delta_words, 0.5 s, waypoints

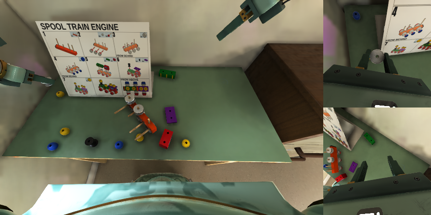R 207 171 381, -36 87 35, 70 1 72, 58. L -491 336 334, 16 86 48, 94 1 -33, 37. Base. Camera 445, 0 86 51, 100 0 0

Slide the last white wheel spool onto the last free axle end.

R right 0 L right 117 up 7 near 98 tipnear 1 cw 33 close 36 B500500500
